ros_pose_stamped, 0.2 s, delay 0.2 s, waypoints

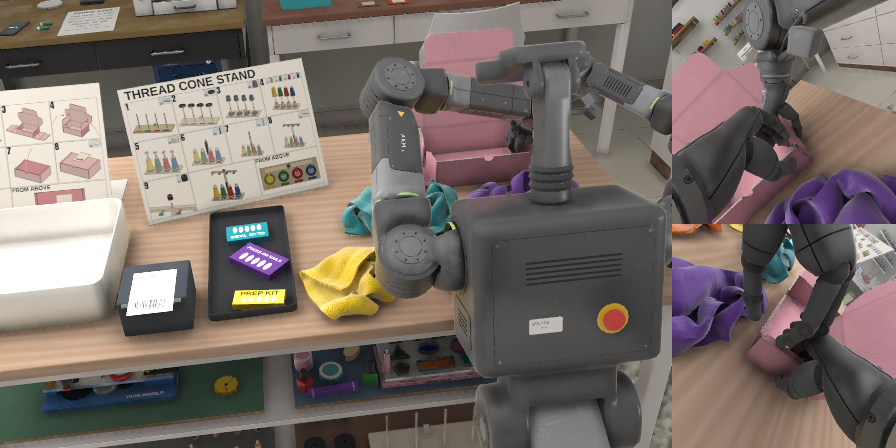R 631 -157 22, 0 2 -100, -3 100 2, 7, tips 15 37 124, 21 59 125, 3 58 125, -13 61 121, -27 61 109. L 564 -146 83, 23 -7 -97, -94 23 -24, 31, tips 15 -24 124, 21 -70 126, 4 -70 126, -12 -70 122, -28 -72 109. Base. Camera -812 390 856, 83 -5 -56, -10 -99 -5
right_pose: {position: {x: 0.6305, y: -0.1575, z: 0.0218}, orientation: {x: 0.016, y: -1.000, z: -0.012, w: 0.002}}
right_gripper: {position: 0.0067}
right_thumb: {thumb_x: 0.0150, thumb_y: 0.0366, thumb_z: 0.1236}
right_index: {index_x: 0.0209, index_y: 0.0587, index_z: 0.1253}
right_middle: {middle_x: 0.0035, middle_y: 0.0579, middle_z: 0.1249}
right_ring: {ring_x: -0.0127, ring_y: 0.0605, ring_z: 0.1209}
right_little: {little_x: -0.0272, little_y: 0.0613, little_z: 0.1088}
left_pose: {position: {x: 0.5640, y: -0.1456, z: 0.0831}, orientation: {x: -0.611, y: 0.782, z: -0.099, w: 0.071}}
left_gripper: {position: 0.0309}
left_thumb: {thumb_x: 0.0148, thumb_y: -0.0242, thumb_z: 0.1244}
left_index: {index_x: 0.0210, index_y: -0.0701, index_z: 0.1256}
left_middle: {middle_x: 0.0040, middle_y: -0.0702, middle_z: 0.1257}
left_ring: {ring_x: -0.0120, ring_y: -0.0703, ring_z: 0.1215}
left_little: {little_x: -0.0279, little_y: -0.0720, little_z: 0.1092}
base: {forward: 0.0000, left: 0.0000, turn_left: 0.000}

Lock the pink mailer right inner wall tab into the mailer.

right_pose: {position: {x: 0.6303, y: -0.1582, z: 0.0209}, orientation: {x: 0.017, y: -1.000, z: -0.016, w: 0.000}}
right_gripper: {position: 0.0136}
right_thumb: {thumb_x: 0.0153, thumb_y: 0.0327, thumb_z: 0.1237}
right_index: {index_x: 0.0209, index_y: 0.0627, index_z: 0.1252}
right_middle: {middle_x: 0.0035, middle_y: 0.0616, middle_z: 0.1248}
right_ring: {ring_x: -0.0127, ring_y: 0.0640, ring_z: 0.1210}
right_little: {little_x: -0.0272, little_y: 0.0653, little_z: 0.1088}
left_pose: {position: {x: 0.5647, y: -0.1458, z: 0.0908}, orientation: {x: -0.612, y: 0.782, z: -0.098, w: 0.070}}
left_gripper: {position: 0.0308}
left_thumb: {thumb_x: 0.0154, thumb_y: -0.0239, thumb_z: 0.1246}
left_index: {index_x: 0.0208, index_y: -0.0696, index_z: 0.1255}
left_middle: {middle_x: 0.0040, middle_y: -0.0703, middle_z: 0.1258}
left_ring: {ring_x: -0.0121, ring_y: -0.0702, ring_z: 0.1216}
left_little: {little_x: -0.0278, little_y: -0.0721, little_z: 0.1092}
base: {forward: -0.0003, left: 0.0003, turn_left: 0.000}
